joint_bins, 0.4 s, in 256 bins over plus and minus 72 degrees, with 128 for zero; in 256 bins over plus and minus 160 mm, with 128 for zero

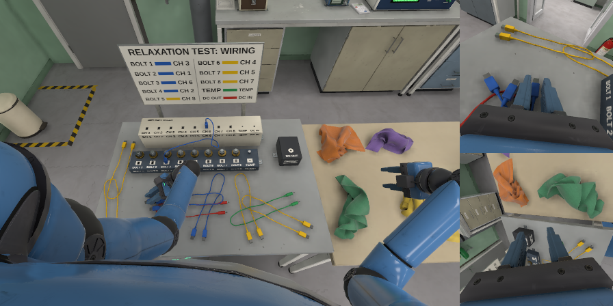R joints 31 14 112 26 -106 -132, 527 -375 1123, 46 22 -86, -80 -32 -50, 40. L joints 9 9 58 -49 -101 -55, 331 424 877, -53 67 -52, 79 62 0, 22. Torso joints 838. Base. Head 16 58. Camera 98 20 1750, 52 14 -84, 27 -96 0

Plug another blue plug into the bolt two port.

128 128 128 128 128 128 108 131 132 120 127 133 129 59 128 128 128 128 128 128
